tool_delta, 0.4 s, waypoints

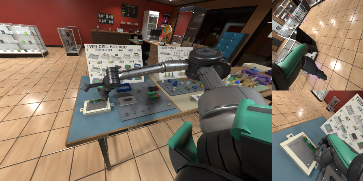R -157 362 397, -4 100 4, -61 -6 79, 0, tips 17 36 107, 19 55 109, 7 44 73, -10 40 65, -21 40 58. L -543 102 -3, 0 100 0, 95 0 -31, 96, tips 15 12 123, 21 -106 124, 4 -106 125, -13 -107 122, -28 -104 102. Base. Head -40 30. Camera 400, 5 58 81, 100 -9 0

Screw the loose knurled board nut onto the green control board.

R500500501500500500504t502497499i499504499m500500499r500500500l500500499 L500500500
